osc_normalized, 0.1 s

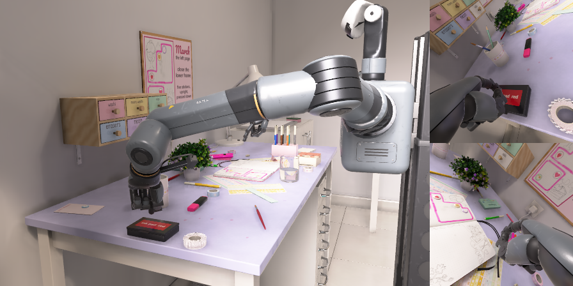R 477 -449 104, 9 4 -100, 92 37 9, 0, tips 35 77 95, 29 110 121, 6 40 65, -13 38 59. L 546 447 60, 0 1 -100, -63 78 1, 0, tips 36 -77 94, 29 -110 120, 6 -40 64, -13 -38 60. Base. Camera 155 1147 376, 31 -94 -17, -95 -31 -2

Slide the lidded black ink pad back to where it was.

[0.003, 0.002, 0.000, 0.000, 0.000, 0.000, 1.00, 0.000, 0.000, 0.000, 0.000, 0.000, 0.000, 0.000, 0.000, 0.000, 0.000, 0.000, 0.000, -0.003, 0.002, -0.020, 0.000, 0.000, 0.000, 1.00, 0.000, 0.000, 0.000, 0.000, 0.000, 0.000, 0.000, 0.000, 0.000, 0.000, 0.000, 0.000, 0.000, 0.000, 0.000]
